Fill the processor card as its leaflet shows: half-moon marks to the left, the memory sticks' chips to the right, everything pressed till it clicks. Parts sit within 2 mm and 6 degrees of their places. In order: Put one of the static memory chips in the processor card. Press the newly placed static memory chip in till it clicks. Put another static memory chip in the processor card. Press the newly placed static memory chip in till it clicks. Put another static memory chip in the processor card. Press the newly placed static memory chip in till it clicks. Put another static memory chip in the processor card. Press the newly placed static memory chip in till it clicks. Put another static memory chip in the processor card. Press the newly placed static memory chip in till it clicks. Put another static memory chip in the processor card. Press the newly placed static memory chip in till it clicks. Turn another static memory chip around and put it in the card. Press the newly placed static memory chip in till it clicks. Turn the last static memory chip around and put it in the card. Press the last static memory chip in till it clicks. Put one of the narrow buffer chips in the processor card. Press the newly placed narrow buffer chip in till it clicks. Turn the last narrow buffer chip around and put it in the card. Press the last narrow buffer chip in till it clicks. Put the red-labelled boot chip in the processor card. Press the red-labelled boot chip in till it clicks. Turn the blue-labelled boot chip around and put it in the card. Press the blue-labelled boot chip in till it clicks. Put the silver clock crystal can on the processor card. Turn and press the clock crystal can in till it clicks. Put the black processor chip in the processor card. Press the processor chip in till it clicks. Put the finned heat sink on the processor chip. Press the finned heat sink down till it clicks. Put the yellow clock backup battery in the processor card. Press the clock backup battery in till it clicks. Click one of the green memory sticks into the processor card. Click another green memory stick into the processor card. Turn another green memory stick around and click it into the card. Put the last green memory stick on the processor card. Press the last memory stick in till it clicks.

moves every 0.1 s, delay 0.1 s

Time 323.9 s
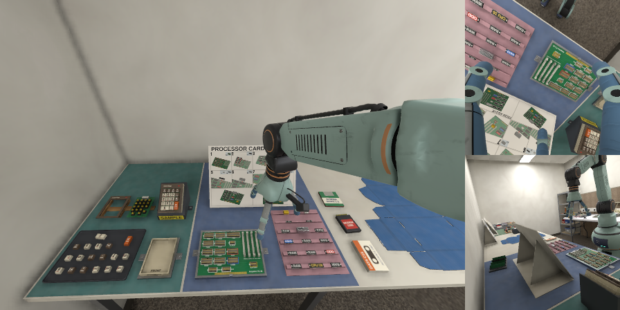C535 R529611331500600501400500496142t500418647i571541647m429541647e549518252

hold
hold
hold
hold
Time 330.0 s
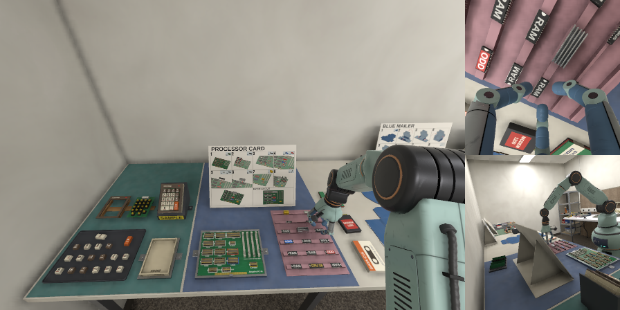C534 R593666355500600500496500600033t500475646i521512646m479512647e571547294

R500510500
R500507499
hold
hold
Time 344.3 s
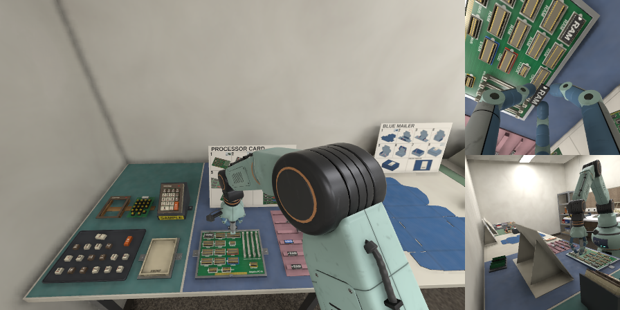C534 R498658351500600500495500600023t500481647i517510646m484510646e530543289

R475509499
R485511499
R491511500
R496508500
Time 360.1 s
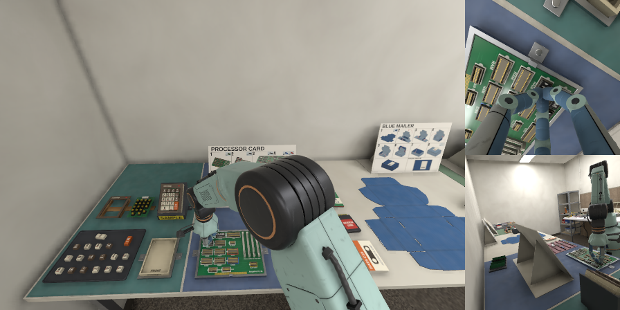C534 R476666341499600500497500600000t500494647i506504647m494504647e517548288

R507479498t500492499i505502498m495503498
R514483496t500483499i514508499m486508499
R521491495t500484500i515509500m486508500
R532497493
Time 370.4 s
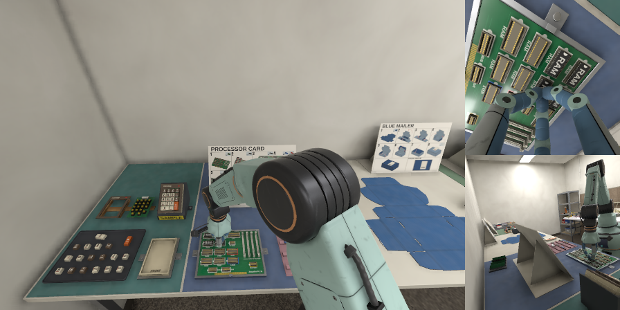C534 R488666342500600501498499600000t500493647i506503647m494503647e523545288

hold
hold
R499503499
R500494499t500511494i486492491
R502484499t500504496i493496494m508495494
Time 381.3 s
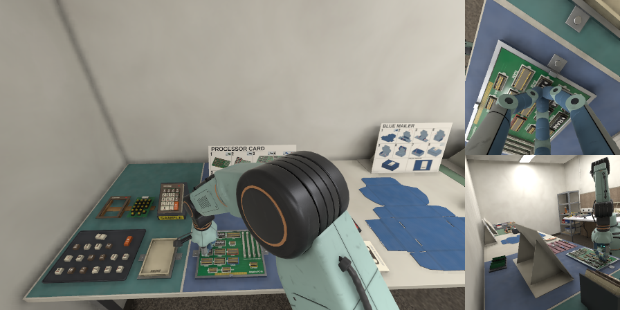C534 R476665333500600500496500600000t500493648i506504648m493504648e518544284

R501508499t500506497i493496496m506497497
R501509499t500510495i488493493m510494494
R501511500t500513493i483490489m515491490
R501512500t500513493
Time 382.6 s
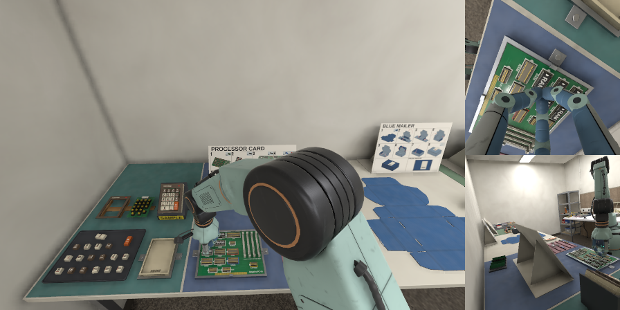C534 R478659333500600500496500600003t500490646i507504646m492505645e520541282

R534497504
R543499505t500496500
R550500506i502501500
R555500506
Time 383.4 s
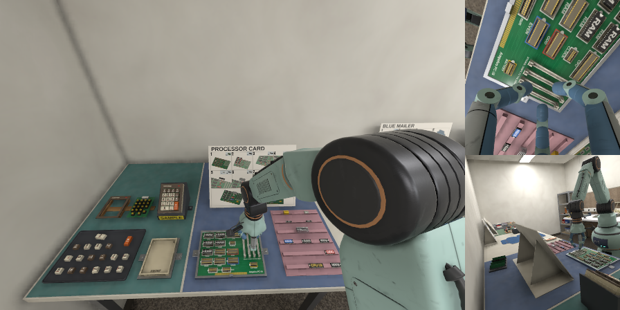C534 R520658338499600500496500600033t500475647i521512646m479512647e539534280

R558500507
R558500507
R558500506
R556500506
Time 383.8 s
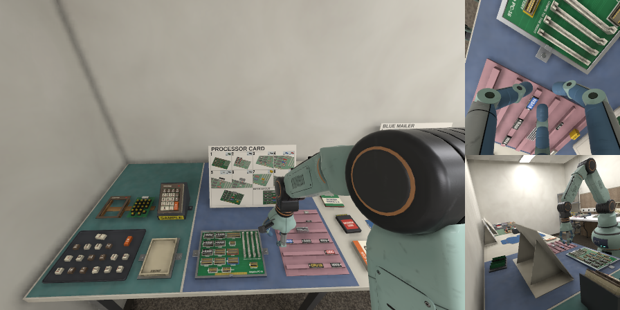C534 R546658340499600500496500600033t500475647i521512646m479512647e549533281

R552500506
R547501506
R536503505
R527507503
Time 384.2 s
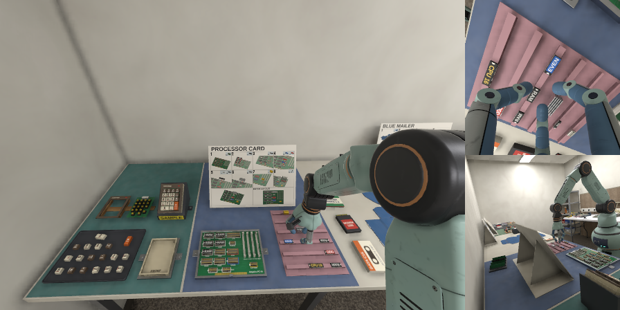C534 R568658343500600500496500600033t500475647i521512646m479512647e558534282

R517509502500500500500
R509510501
R504508500
R501505500
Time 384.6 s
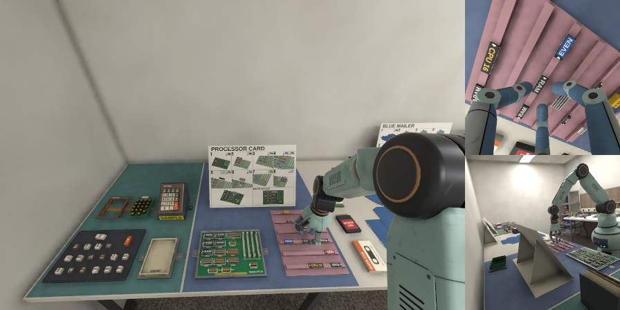C534 R575662344499600500496500600033t500475647i521512646m479512647e562537285

hold
R499501500
hold
hold
R500506500
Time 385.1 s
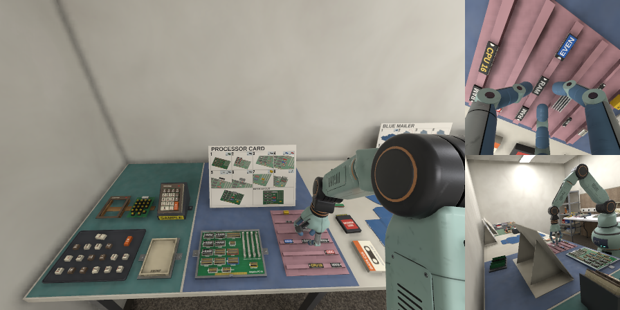C534 R575663344500600500496500600033t500475647i521512646m479512647e562537286

R500511500
R500514500
R500513500
R500510500
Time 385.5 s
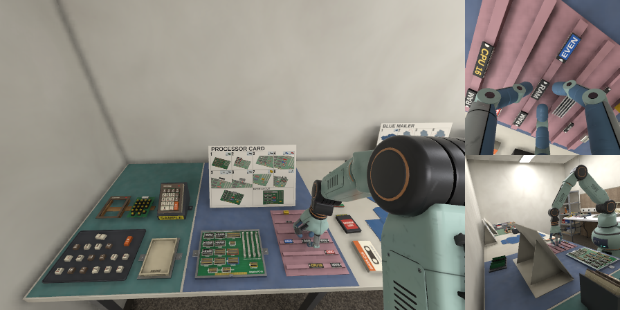C534 R575667344500600500496500600033t500475647i521512646m479512647e562539288

R500507500
hold
hold
R500502500t500505500i496498500m504498500
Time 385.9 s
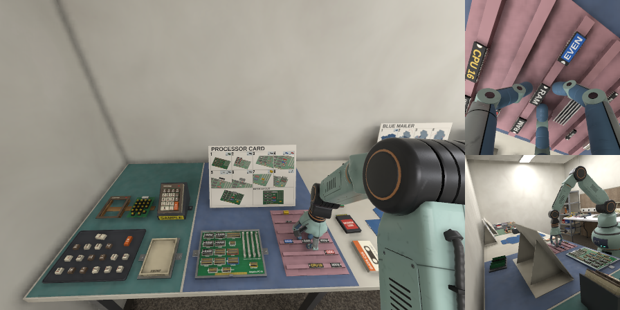C534 R575670344500600500496500600032t500476647i521512646m479512646e562541290

hold
Rt500505500i496498500
Rt500505500i496498500m503498500
Rt500501500i496497500m503498500
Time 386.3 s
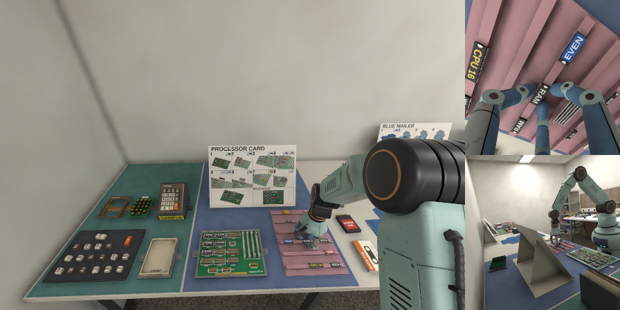C534 R575670344500600500496500600024t500480647i517511646m483510646e562541290

Rm499500500
Rt500502499i499498499m501499499
Ri500499499
hold
hold
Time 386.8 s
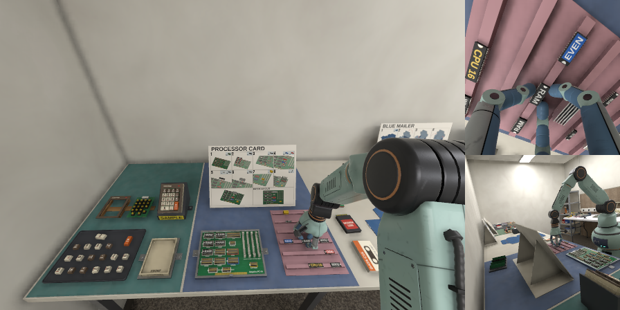C534 R575670344500600500496500600022t500481647i515510646m483510646e562541290

R500497500
R499491500
R497484500
R493479499
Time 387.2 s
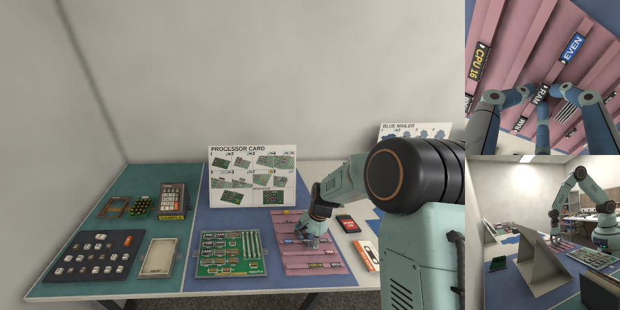C535 R575668344500600500496500600022t500481647i516510646m484510646e562540289

R486478498
R477479498
R466487496
R457496495
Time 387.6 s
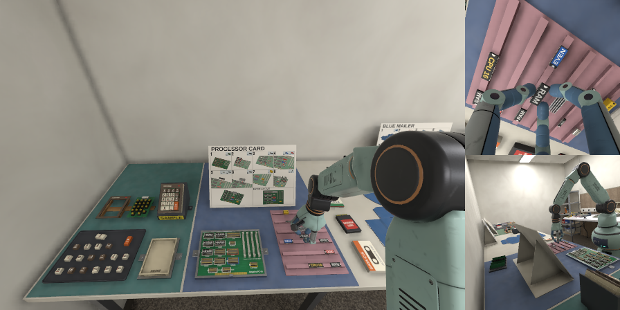C534 R568659343500600500496500600022t500481647i516510646m484510646e559535283

R450500494
R443500494500500500500
R442500493
R440500493
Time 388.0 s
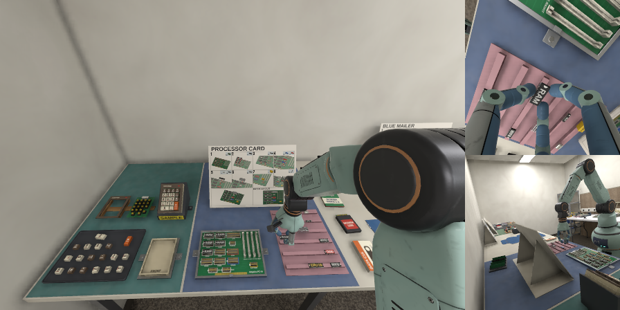C534 R547658341500600500496500600022t500481647i516510646m484510646e550533281

R441500493
R441500493
R442500493
R442501493
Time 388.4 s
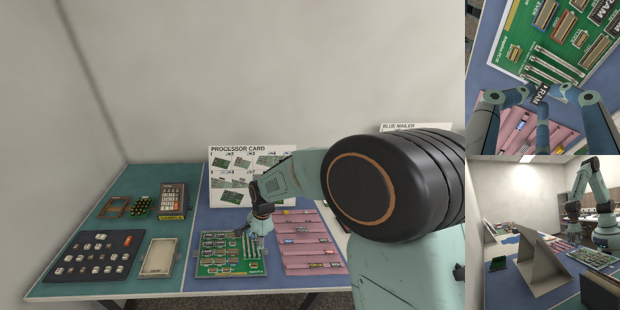C534 R521658337500600500496500600022t500481647i516510646m484510646e540533280

R446501494
R453501495
R462505496
R472509497500501500500
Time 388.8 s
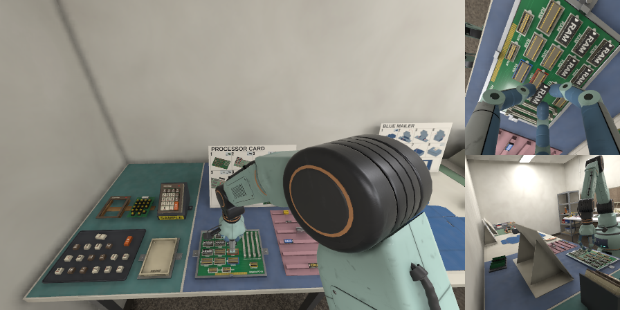C534 R497658335500600500496500600022t500481647i516510646m484510646e530536281

R483511498
R491510499
R496508500
R499505500
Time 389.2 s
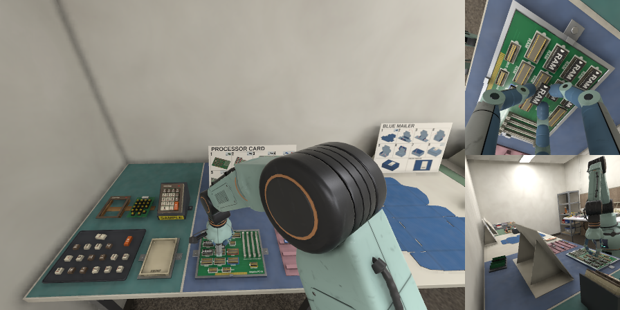C534 R489663334501600500497500600022t500481647i516510646m484510646e524540283

hold
R501501500
hold
hold
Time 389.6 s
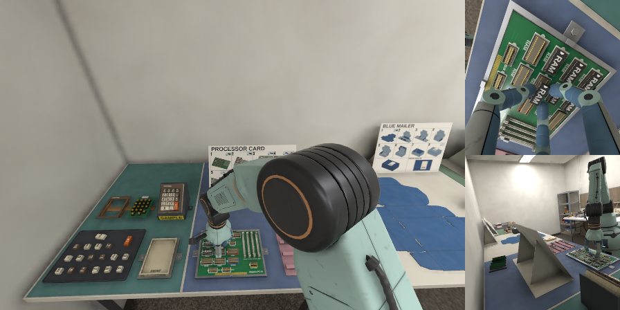C534 R488664334500600500497500600022t500481647i516510646m484510646e524541284

R500502500
R501504500
R501506500
R500506499
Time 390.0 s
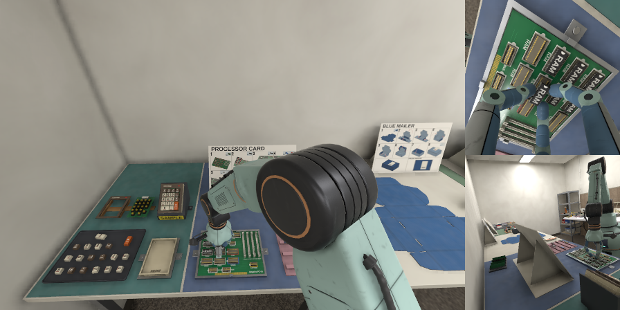C534 R488665334500600500497500600022t500481647i516510646m484510646e524541284

R500505500
R500503500i499499500
Rt500501500i499500500m501500500
Rt500499500i501501500m499501500
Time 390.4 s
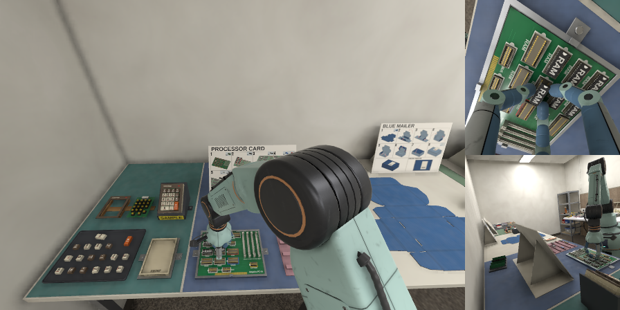C534 R488667334500600500497500600022t500481647i516510646m484510646e523542285

Rt500497500i503501500m497501500
hold
Rt500498500m499500500
hold
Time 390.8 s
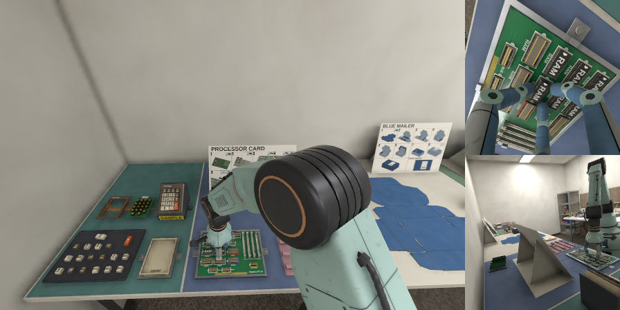C534 R488667334500600500497500600027t500478647i518511646m481511646e523542285

R500496500i501500500m499500501
R500492500
R500493500i501500500
hold
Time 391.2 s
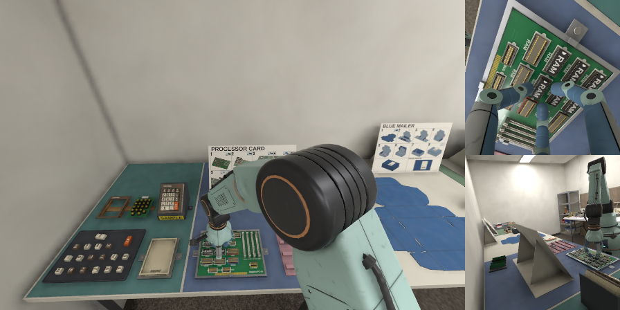C534 R488665334500600500497500600029t500477647i519511646m480511647e524541284

hold
hold
R500500499t500512500i490494500m510494500
R499500497t500504498i496498498m505497498
Rt500504500i497498500m504498500
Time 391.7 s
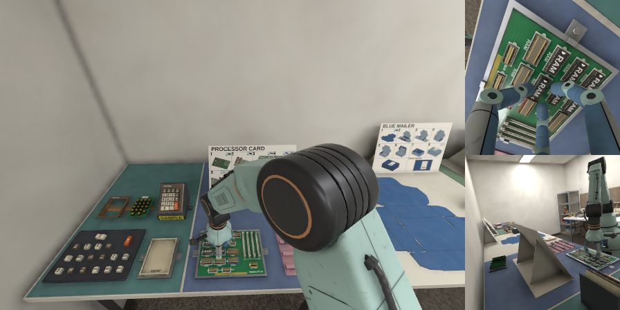C534 R488665333500600500497500600025t500480647i518510647m482510647e524541284

Rt500505500i496498500m505497500
Rt500504501i498499501m503498501
Rt500505500i496498500m505497500
Rt500506500i496497500m505497500
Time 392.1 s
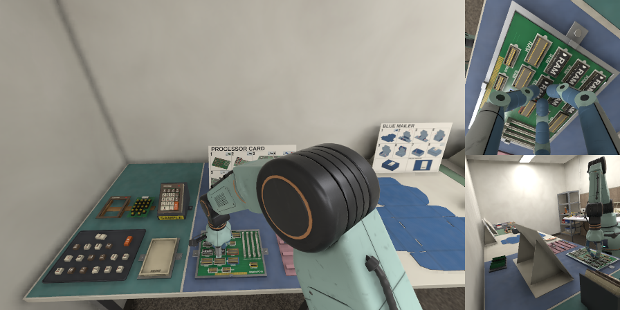C534 R488665333500600500497500600011t500487647i513507647m488507647e524541283

Ri496497500m505497500
Rt500506500i496497500m506497500
Ri495497500
R500503500i495497500m504498499
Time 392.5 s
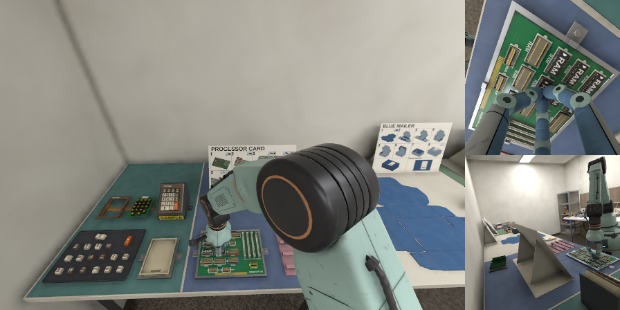C534 R488665333500600500497500600001t500493647i509505647m493504648e524541283

R500506500t500506497i495497497m507495496
R500507500t500505497i496498497m506496496
R500508500i496498497
R500510500t500510495i489494494m511493493
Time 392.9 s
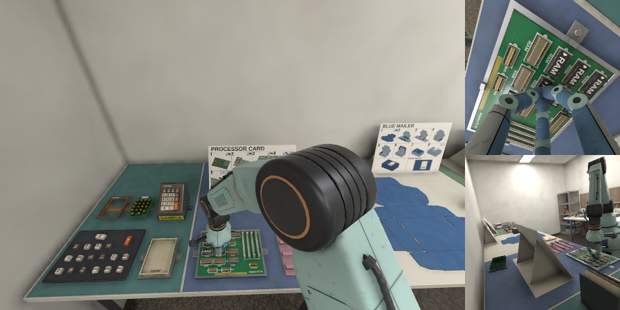C534 R488666333500600500497500600000t500493648i507504647m494504648e523541284

R500512500t500514493i485491491m516490490
R499513500i485491490
R499514500m516490490
hold
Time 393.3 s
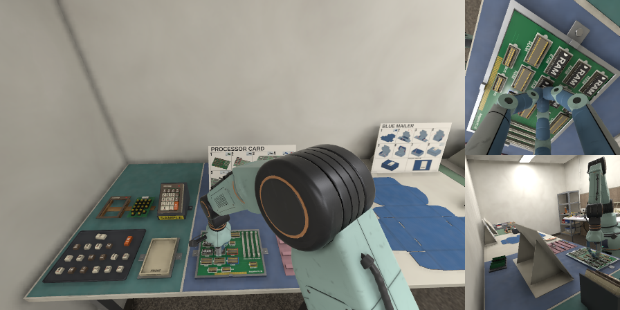C534 R488666333500600500497500600000t500494647i506504647m495504647e523542285

hold
R500504500
R500494500i486492491
R503485500t500505496i492496494m508494494
R507479500t500491499i505503499m495502498
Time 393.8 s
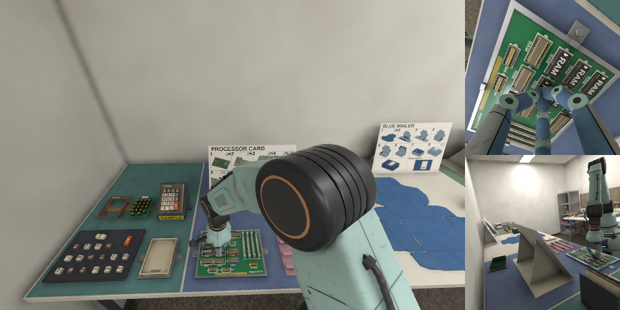C535 R488665333500600500497500600000t500495647i506504647m495504647e524541283

R516483502t500482499i514508500m485507499
R524492503t500483500i514508501m485508500
R534496504
R545499505
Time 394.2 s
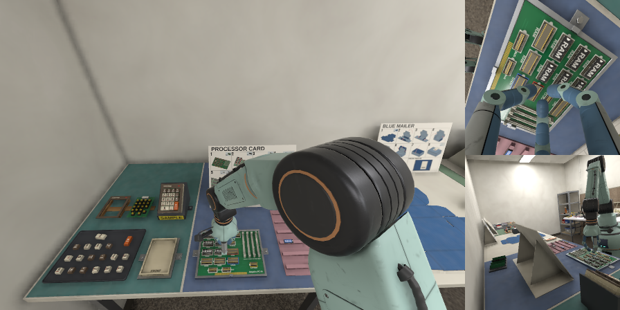C534 R495659334500600500497500600023t500479646i517510646m484509646e529536280

R555499507
R560500507
R561500507
R561500506500500500500
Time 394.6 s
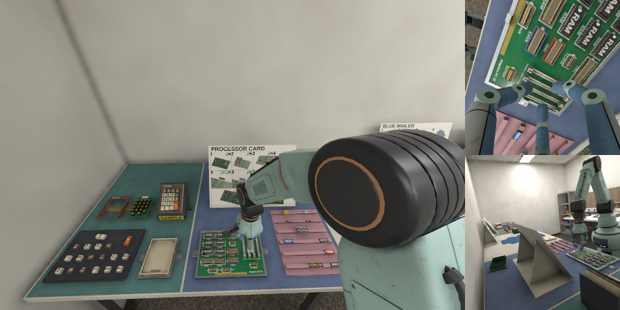C534 R518658336500600500497500600033t500475646i521512647m479512646e539533280

R562500507
R562500507
R562500507
R561501507500499499500
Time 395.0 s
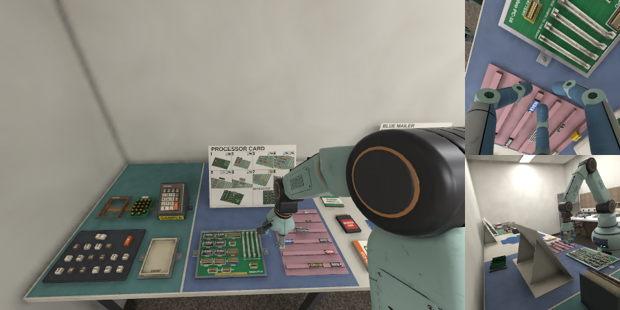C534 R545658339499600500497500600033t500475646i521512647m479512646e550532280

R562501507
R561500507
R556500506
R549501505
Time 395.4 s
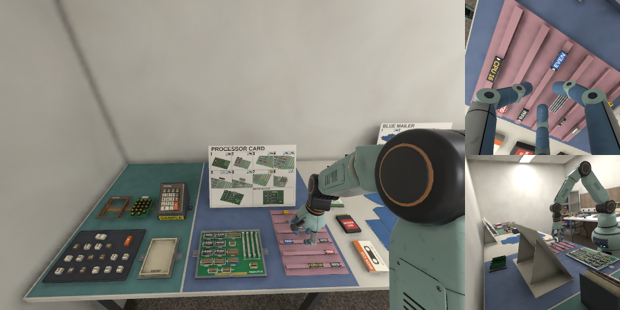C534 R572658342499600500496500600033t500475646i521512647m479512646e560534282

R538503504
R528507504
R517509503
R510510501
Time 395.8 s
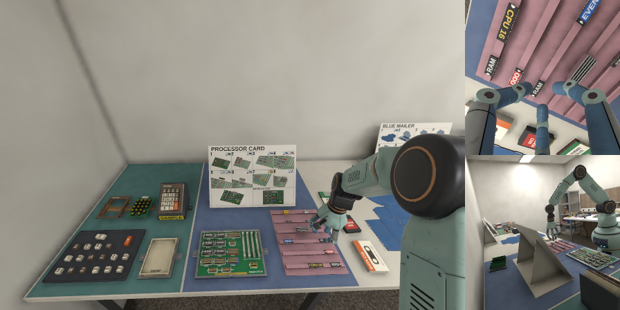C534 R590660344500600500496500600033t500475646i521512647m479512646e568538285

R504508500
R501506500500500500500
hold
hold
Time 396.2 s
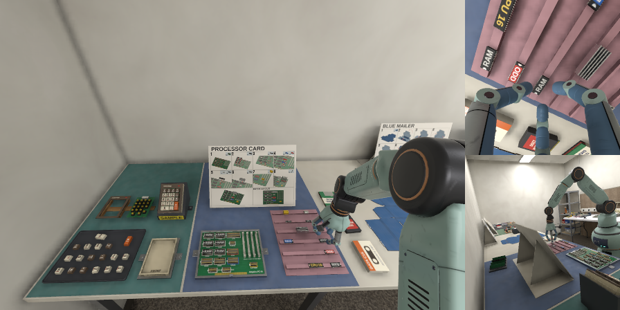C534 R593663344500600500496500600033t500475646i521512647m479512646e570540287

hold
R500506500
R500511500
R500513500
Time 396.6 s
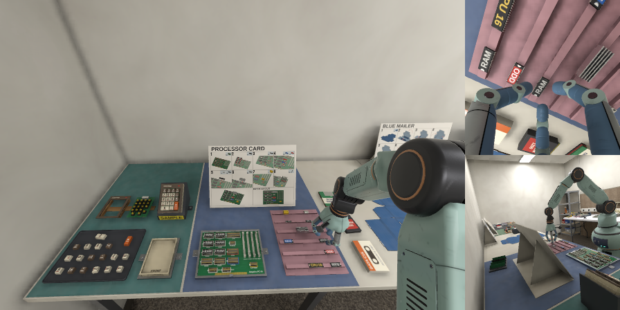C534 R593665344500600500496500600033t500475646i521512647m479512646e570540288

R500513500
R500511500
R500507500
hold
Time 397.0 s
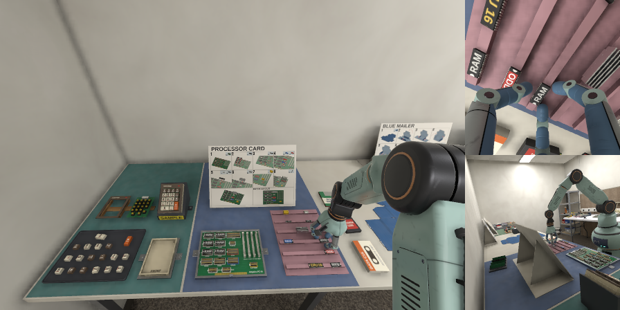C534 R593670344500600500496500600033t500475646i521512647m479512646e571543290

hold
Rt500505500i496498500m504498500
R500502500500500500500t500510500m508496500
Rt500504500i496498500m504498500
Rt500499500i496498500m501500500
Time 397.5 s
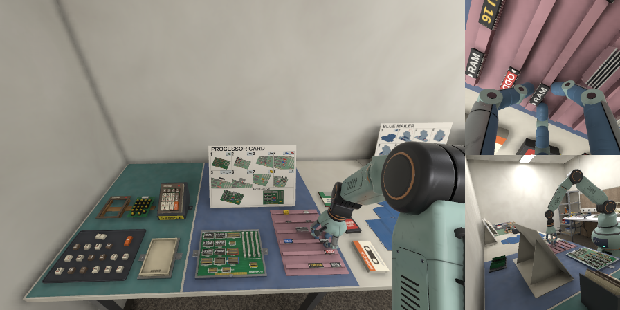C534 R593670345500600500496500600025t500480646i519511646m482510646e571543291

Rt500501499i498499499m501499499
Ri499499499
hold
Ri500499500m500499500
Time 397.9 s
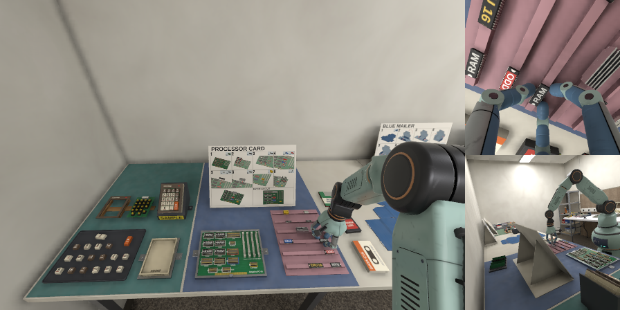C534 R593670345500600500496500600023t500480646i517510646m484510646e571543291

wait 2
R500497500
R500491500
R497484499500498500500
R493479498500494500500
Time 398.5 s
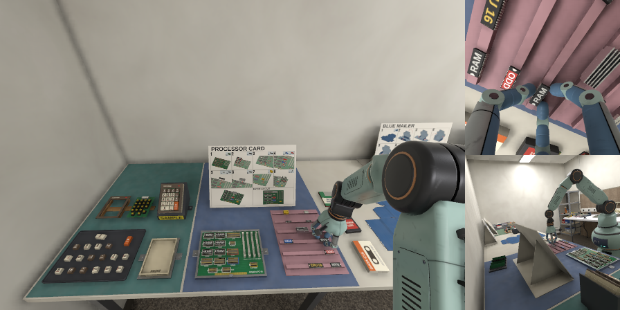C535 R592668344500600500496500600023t500480646i517511646m483510646e570542290

R485478497500488500500
R476479496500481500500
R465487494500473500500
R456496492500466500500
